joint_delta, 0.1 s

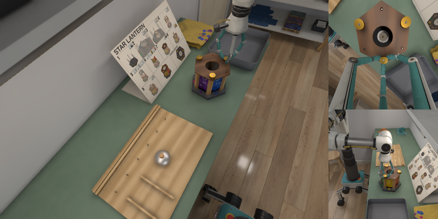R joints 22 90 -26 90 -90 85 -109, 413 -558 151, -1 0 -100, 33 -94 0, 20, tips 0 -15 199, 16 9 199, -13 8 200. Torso joints 372. Base. Camera 312 67 706, 33 -41 -85, -86 -51 -8

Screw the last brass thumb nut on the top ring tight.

R498504499505500495683486t500508498i491495497m512494496 B500500500
